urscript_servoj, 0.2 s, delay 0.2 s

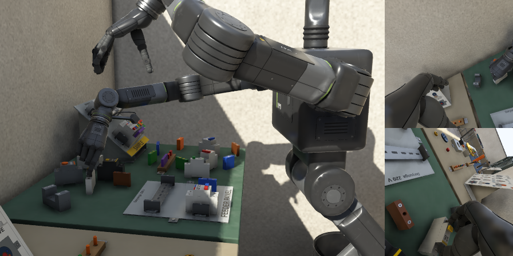R joints 78 23 -80 53 109 -59 -83, 634 -100 69, 31 3 -95, -9 100 0, 27, tips 15 17 124, 15 75 126, 6 43 74, -10 40 66, -22 39 60. L joints 109 29 -70 97 73 -102 63, 496 91 388, 0 0 -100, -100 0 0, 96, tips 15 12 123, 21 -106 124, 4 -106 125, -13 -107 122, -28 -104 102. Torso joints 296. Base. Camera 376 996 458, -5 -97 -23, -100 4 1
servoj([1.3690, 0.4092, -1.3948, 0.9206, 1.9059, -1.0238, -1.4406]) # right
rq_move(182) # right
set_thumb([0.015, 0.017, 0.124]) # right
set_index([0.015, 0.075, 0.126]) # right
set_middle([0.006, 0.043, 0.074]) # right
set_ring([-0.010, 0.040, 0.066]) # right
set_little([-0.022, 0.039, 0.060]) # right
servoj([1.9021, 0.4984, -1.2160, 1.6905, 1.2797, -1.7796, 1.1064]) # left
rq_move(0) # left
set_thumb([0.015, 0.012, 0.123]) # left
set_index([0.021, -0.106, 0.124]) # left
set_middle([0.004, -0.106, 0.125]) # left
set_ring([-0.013, -0.107, 0.122]) # left
set_little([-0.028, -0.104, 0.102]) # left
set_torso([0.296])
set_base([0.000, 0.000, 0.0000])

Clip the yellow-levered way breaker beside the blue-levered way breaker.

servoj([1.3892, 0.4194, -1.3905, 0.9418, 1.9019, -1.0400, -1.4169]) # right
rq_move(227) # right
set_thumb([0.016, 0.032, 0.122]) # right
set_index([0.017, 0.059, 0.123]) # right
set_middle([0.006, 0.043, 0.071]) # right
set_ring([-0.010, 0.040, 0.063]) # right
set_little([-0.021, 0.039, 0.057]) # right
servoj([1.9021, 0.4988, -1.2159, 1.6913, 1.2799, -1.7798, 1.1068]) # left
set_base([0.000, 0.000, 0.0001])
